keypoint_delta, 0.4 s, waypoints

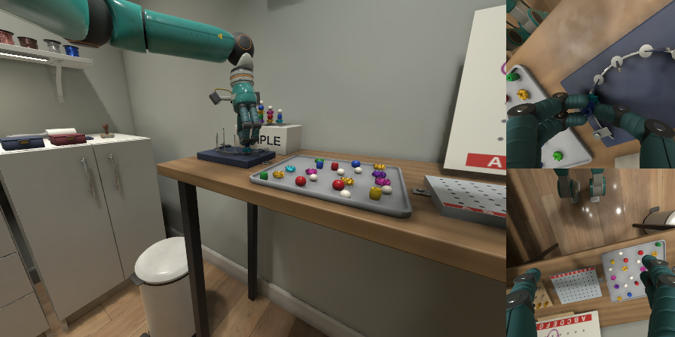R 169 -121 132, 0 100 0, -70 0 71, 126, tips 0 -75 146, 12 74 147, -12 74 147. L -15 78 474, 8 97 -22, -30 23 93, 5, tips 0 12 129, 12 -11 130, -12 -11 130. Base. Camera 924, 0 28 96, 100 0 0

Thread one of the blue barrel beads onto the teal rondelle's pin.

L500500500498502508503498493t500504500i500496500m500496500
